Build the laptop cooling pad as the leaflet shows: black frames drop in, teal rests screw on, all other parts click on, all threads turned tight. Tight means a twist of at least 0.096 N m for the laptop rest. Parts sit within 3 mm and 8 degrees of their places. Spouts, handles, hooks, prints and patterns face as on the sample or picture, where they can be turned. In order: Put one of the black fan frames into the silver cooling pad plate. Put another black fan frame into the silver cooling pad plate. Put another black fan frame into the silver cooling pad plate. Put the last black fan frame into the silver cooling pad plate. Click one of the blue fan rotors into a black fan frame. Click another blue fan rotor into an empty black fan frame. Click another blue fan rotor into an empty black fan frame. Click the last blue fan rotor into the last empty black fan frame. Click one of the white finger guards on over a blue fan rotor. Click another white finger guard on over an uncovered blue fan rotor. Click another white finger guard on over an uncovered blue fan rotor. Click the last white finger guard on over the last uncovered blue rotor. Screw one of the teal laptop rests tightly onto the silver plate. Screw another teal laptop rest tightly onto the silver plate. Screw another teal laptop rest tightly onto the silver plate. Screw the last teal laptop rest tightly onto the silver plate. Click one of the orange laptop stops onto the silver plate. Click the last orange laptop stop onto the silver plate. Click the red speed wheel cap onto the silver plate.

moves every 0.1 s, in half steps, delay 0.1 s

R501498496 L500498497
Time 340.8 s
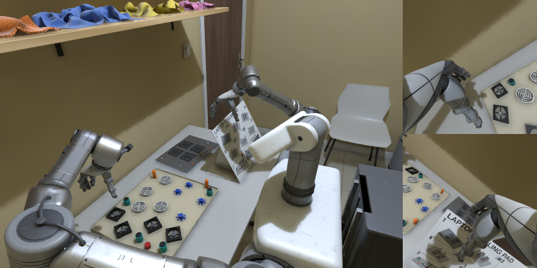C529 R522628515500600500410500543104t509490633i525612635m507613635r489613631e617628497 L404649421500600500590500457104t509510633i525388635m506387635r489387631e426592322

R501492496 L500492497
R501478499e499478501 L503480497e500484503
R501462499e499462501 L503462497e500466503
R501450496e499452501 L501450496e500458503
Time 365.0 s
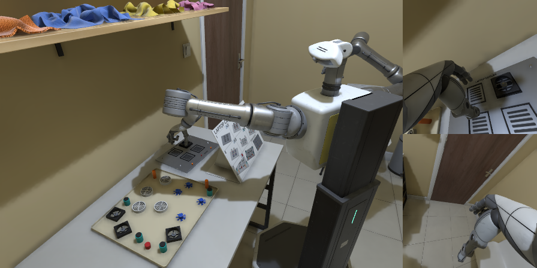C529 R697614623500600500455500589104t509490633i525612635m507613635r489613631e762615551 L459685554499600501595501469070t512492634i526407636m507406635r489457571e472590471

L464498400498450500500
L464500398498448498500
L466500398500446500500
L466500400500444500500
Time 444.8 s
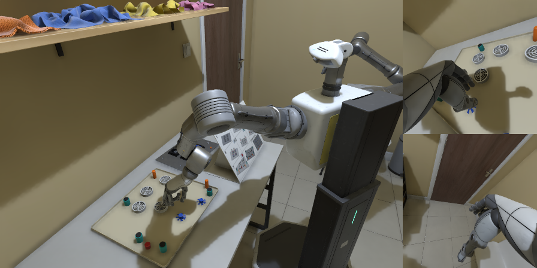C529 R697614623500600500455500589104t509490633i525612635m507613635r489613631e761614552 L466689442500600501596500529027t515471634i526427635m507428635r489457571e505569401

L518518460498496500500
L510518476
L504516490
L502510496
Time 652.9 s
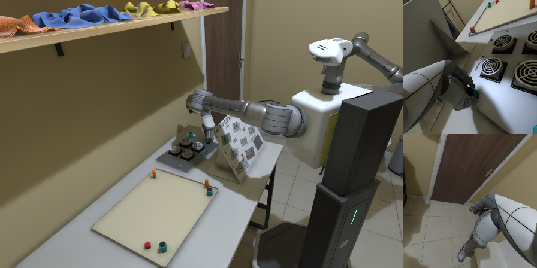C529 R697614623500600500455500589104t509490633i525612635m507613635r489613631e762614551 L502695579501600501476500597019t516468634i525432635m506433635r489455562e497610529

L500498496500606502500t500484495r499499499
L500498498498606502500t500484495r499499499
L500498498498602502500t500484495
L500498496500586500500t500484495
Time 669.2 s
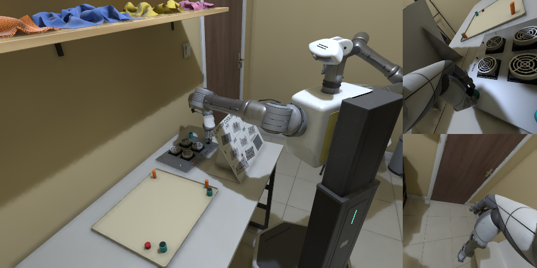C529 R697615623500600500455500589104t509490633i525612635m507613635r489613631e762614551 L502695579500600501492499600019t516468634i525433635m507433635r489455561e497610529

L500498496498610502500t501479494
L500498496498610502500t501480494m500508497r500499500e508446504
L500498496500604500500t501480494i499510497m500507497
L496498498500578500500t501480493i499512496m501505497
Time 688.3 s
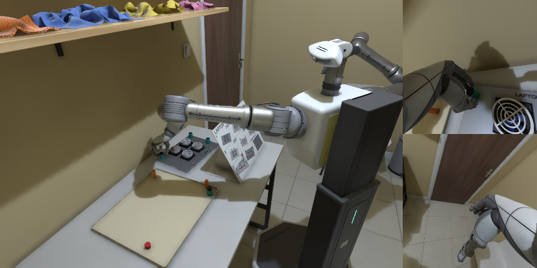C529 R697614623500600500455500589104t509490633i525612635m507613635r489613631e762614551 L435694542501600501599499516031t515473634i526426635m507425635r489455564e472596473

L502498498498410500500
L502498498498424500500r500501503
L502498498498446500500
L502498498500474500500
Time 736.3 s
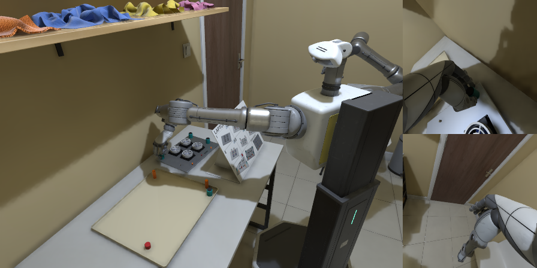C529 R697614623500600500455500589104t509490633i525612635m507613635r489613631e762615551 L435695543500600500567500574021t516468633i526431635m506431635r489456570e474607487

L500498498500574500500t500490498r500500497
L500498498500586500500t500489497i499507498m500505498r500500497e492466438
L500498498500590500500t501487497i499508498m500506498r500500497
L500498498502590498500t501485496r500499497
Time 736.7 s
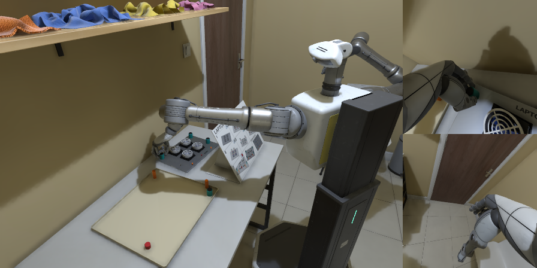C529 R697614623500600500455500589104t509490633i525612635m507613635r489613631e762615551 L435695543500600499597501524020t516468634i526432635m506432634r489457566e472601477

L500498500502590498500t501485496i498508498r500499497
L500498500502590500500t501485496i498509498m500506498r500499497
L502498500502588498500t501485496r500499497
L502500498502584498500t501485496
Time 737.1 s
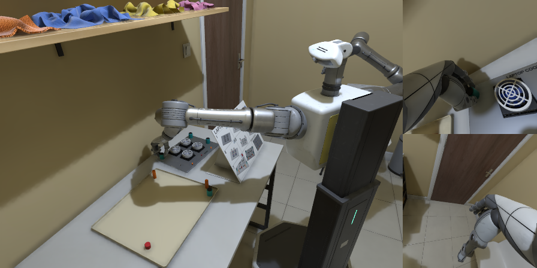C529 R697614623500600500455500589104t509490633i525612635m507613635r489613631e762615552 L435695542500600499590500457019t516467634i525432636m506432635r489455563e471597461

L502500500502572498500t501485495r500499498
L502500500502558500500t500485496i499509497r500498499
L500498500502538500500t500485496e500510486
Lt500485495
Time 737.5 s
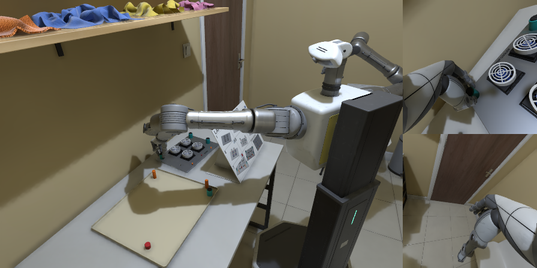C529 R697614623500600500455500589104t509490633i525612635m507613635r489613631e762615552 L435695542500600499559499419019t516468634i526432636m506432635r489454560e471598453

L502498500502502500500t500485495i499507497
L502498500t500485495i499507498m500505498
Lt500484495
Lt500485496
Lt500493498i499503499m500502499
Lt500501500i500500499m500499500
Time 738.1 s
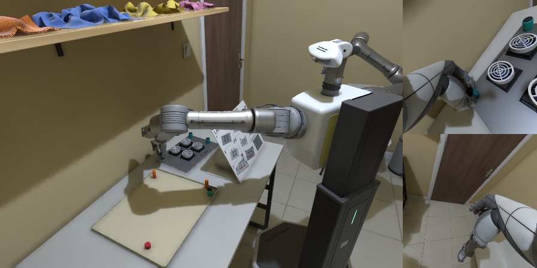C529 R697614623500600500455500589104t509490633i525612635m507613635r489613631e762615551 L435695542500600500556500417021t515469634i526432635m506432635r489453560e471598452

Li500499500
L502498500i500499500m500499500
L504500500500484498500t500500499i500499500m500499500
L504500498500462498500t500501500i500498500m500498500
L502498498498446500500t499504500i500496500m500496500
L500498498498426502500t500503500m500496500e498502532
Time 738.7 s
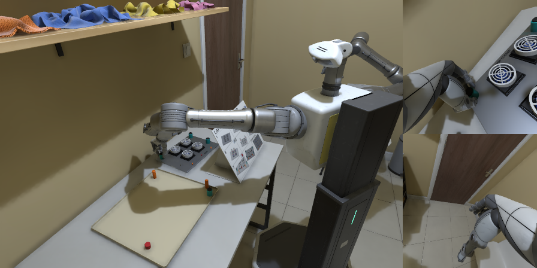C529 R697614623500600500455500589104t509490633i525612635m507613635r489613631e762615551 L436695543501600500567500425024t515470633i526431635m506430635r489453560e471596455

L498496500498410502500t500501500
L498496500498404502500i500498500r500501503
L500498498498404502500t500500501r500501505
L500498498498404502500r500501506
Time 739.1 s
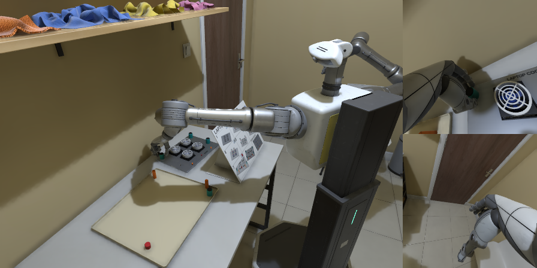C529 R697614623500600500455500589104t509490633i525612635m507613635r489613631e762615551 L435695543501600501598499478030t515472634i526427635m506426635r489453561e471598464

L502498498498404502500t500501500i499499500r500501506
L502498500498404502500r500501505
L502498498496408500500r500502504
L502498498496422500500r500502503
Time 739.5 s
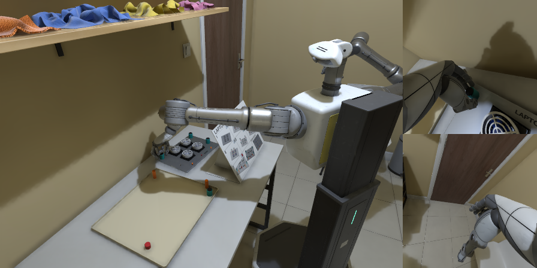C529 R697614623500600500455500589104t509490633i525612635m507613635r489613631e762615551 L435695543500600501588499548031t515473634i525426635m506426635r489455568e472603479

L502498498498444500500
L502498498500472500500
hold
hold
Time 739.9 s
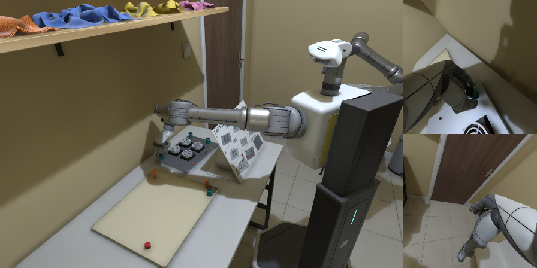C529 R697614623500600500455500589104t509490633i525612635m507613635r489613631e762615551 L435695543500600500560500580032t515473634i525425635m506426635r489457571e474608488

hold
L500500498500498500500t500499500i500502500m500501500
L498500496t501495500i500504500m500504500
Lt501492500
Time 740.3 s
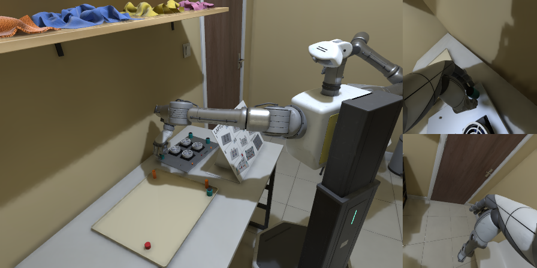C529 R697614623500600500455500589104t509490633i525612635m507613635r489613631e762615551 L435695543500600500559500580031t515473634i525426635m506426635r489457571e474608489

Lt500497500i500504500m500504500
Lt500502500i500504500m500504500
L500498498500502500500i500504500
L500498498500508500500t499500500i501500500m500499500
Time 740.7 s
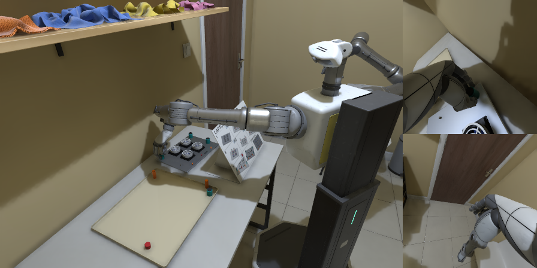C529 R697614623500600500455500589104t509490633i525612635m507613635r489613631e762615551 L435695543500600500559500581023t515470634i525430635m506430635r489457571e474608489

L502498500500518500500t501493499i500502499m500501499r500500499
L502498500500536500500t501486497i499505498m500504498r500500497
L500498498500556500500t501483496i499507498m500507498
L500498496500574500500t501485496i499508498m500507498r500500497
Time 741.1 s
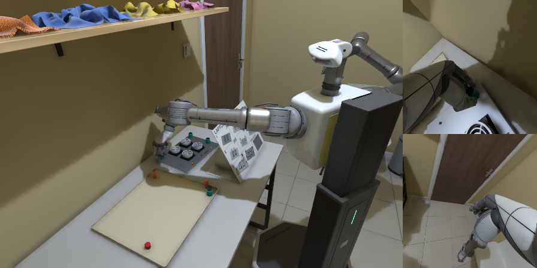C529 R697614623500600500455500589104t509490633i525612635m507613635r489613631e762615551 L435695543500600500571500571021t516468634i526431635m506431635r489457570e473606486

L500498496502586500500t501485496m500507498r500500497
L500498498502590500500t501485496r500500497
L500498498502592500500t501485496r500500497e496472434
L500498498502592500500t501485496r500499497
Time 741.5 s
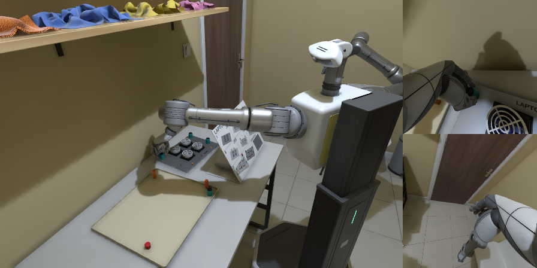C529 R697614623500600500455500589104t509490633i525612635m507613635r489613631e762615551 L435695543500600500599500517019t516467634i526432635m506432635r489457566e471601472

L500498498502590500500t501485496r500499497
L500500498500588498500t501485495m500507497r500499497
L502500498500584498500t501485495
L502500498502574498500t501485495r500499498
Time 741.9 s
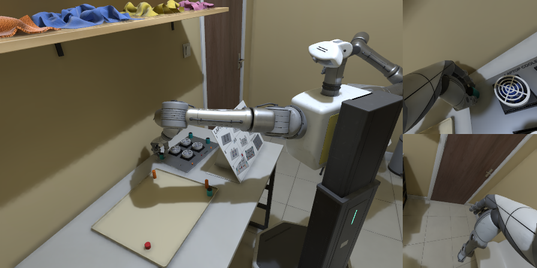C529 R697614623500600500455500589104t509490633i525612635m507613635r489613631e762615551 L435695542500600499587499450019t516467634i526432635m506432635r489456563e471597459

L502500500504560498500t500486496i498508498
L500498500504538500500t500486496r500498499
Lt500486496
L500498500t500485496
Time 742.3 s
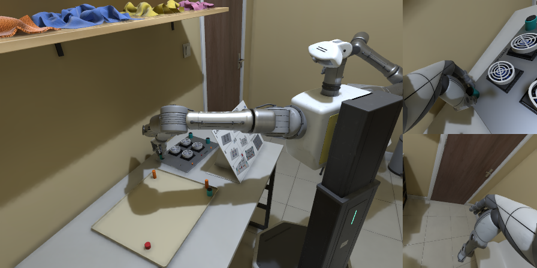C529 R697614623500600500455500589104t509490633i525612635m507613635r489613631e762615551 L435695542500600499557500418019t516467634i525432635m506432635r489455561e471598452

Lt500485496
Lt500486496i499507498m500506498
Lt500494498i500503499m500503499
Lt500499500i500499500m500499500
Lt500501500
Li500499500m500499500
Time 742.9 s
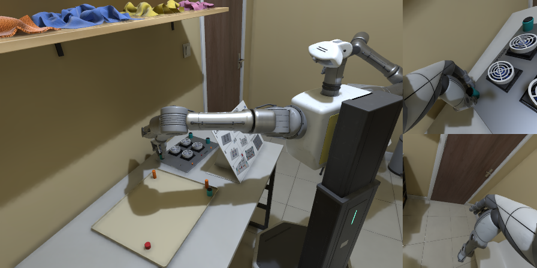C529 R697614623500600500455500589104t509490633i525612635m507613635r489613631e762615551 L435695542500600500556500417021t515469634i526431635m506431635r489454560e471599452

L502500498500484500500i500499500m500499500
L502500498500462500500t500501500i500498500m500498500
L502498500500446500500t499504500i500495500m500495500
L500498500498426500500
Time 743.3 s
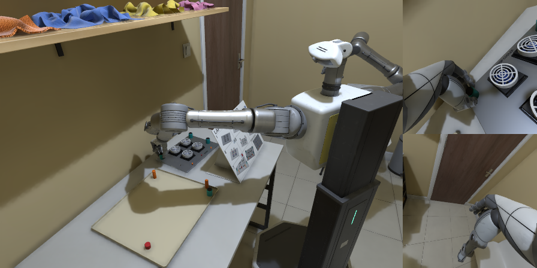C529 R697614623500600500455500589104t509490633i525612635m507613635r489613631e762615551 L435696542501600500571500429024t515470634i525429635m506429635r489454560e471597454

L500496500498410502500m500497500r500501503
L500494500500404502500r500501506
L500498498498404502500
L500498500498404502500r500501506
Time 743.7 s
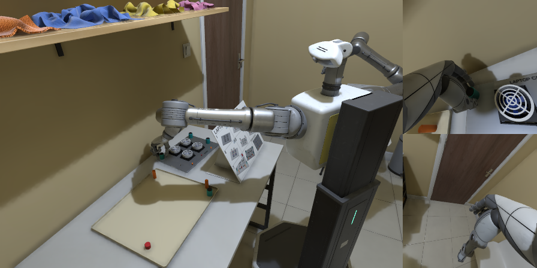C529 R697614623500600500455500589104t509490633i525612635m507613635r489613631e762615551 L435695542501600501599499487032t515473634i526425635m506426635r489455564e471598463

L502498500498404502500r500501505
L502498500498404500500r500502504
L502498498498408500500
L504500498498424500500r500501501
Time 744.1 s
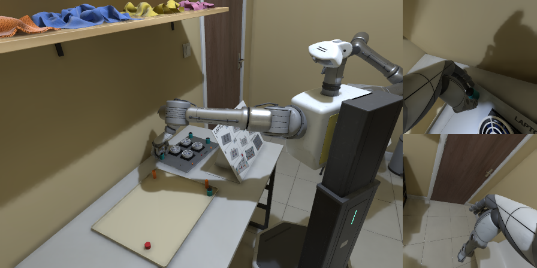C529 R697614623500600500455500589104t509490633i525612635m507613635r489613631e762615551 L435695543500600501583499556032t515473634i526425635m506426635r489456570e472603479

L504500498498444500500
L502498498498472500500
L500498498498492500500
hold
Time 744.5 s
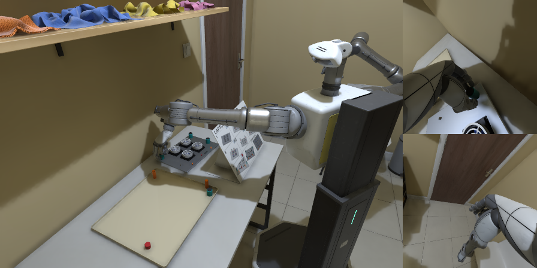C529 R697614623500600500455500589104t509490633i525612635m507613635r489613631e762615551 L435695543500600500560500580032t515473634i526425635m506426635r489457571e474608488

hold
Lt500498500i500502500m500501500
Lt501495500i500505500m500504500
hold
Lt501496500i500505500m500504500
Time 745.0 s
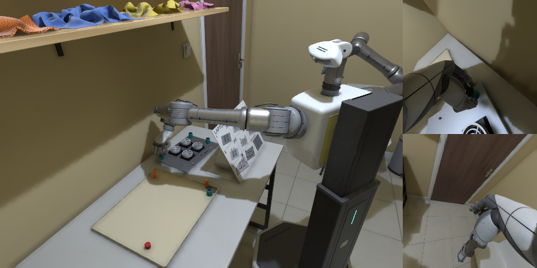C529 R697614623500600500455500589104t509490633i525612635m507613635r489613631e762615551 L435695543500600500560501580026t515471634i526428635m506428635r489457571e474608489

Lt501496500i500505500m500504500
Lt500501500m500504500
L500498498500506500500t500499500i500501500m500499500
L500498500500518500500t501491498i499504499m500502499r500500499
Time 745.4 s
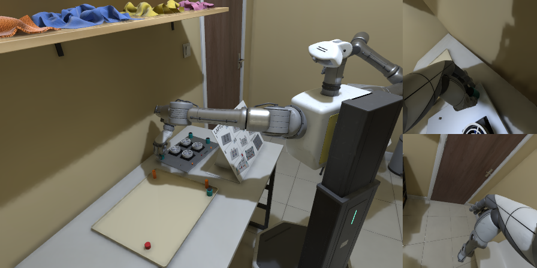C529 R697614623500600500455500589104t509490633i525612635m507613635r489613631e762615551 L435695543500600499560501580022t515470634i526432636m506431635r489457571e474608489

L500500500502538500500t502482495i499508497m500505497r500500497
L500498498502560500500t502478493i498511496m500509496
L500498496500578500500t502480493r500500497
L500498496500590500500t502480494i498511497m500510497r500500497
